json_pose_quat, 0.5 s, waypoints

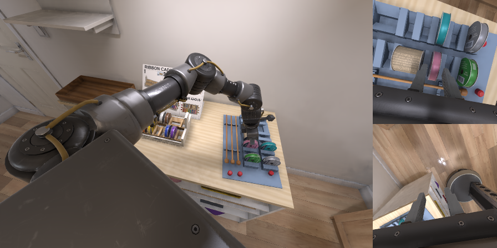R 446 -415 313, 0 0 -100, -98 -18 0, 40. L 641 49 95, 17 -30 -94, -87 -49 1, 32. Base. Head 40 50. Camera 109 49 707, 49 41 -77, 64 -77 0
{"right": {"position": [0.446, -0.415, 0.313], "rotation": [0.001, 0.769, -0.639, 0.002], "gripper": 0.040}, "left": {"position": [0.641, 0.049, 0.095], "rotation": [0.090, 0.851, -0.495, 0.149], "gripper": 0.032}, "base": [0.000, 0.000, 0.000], "head": [0.697, 0.873]}

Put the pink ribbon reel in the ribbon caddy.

{"left": {"position": [0.641, 0.049, 0.072], "rotation": [0.089, 0.851, -0.495, 0.150]}, "head": [0.695, 0.873]}
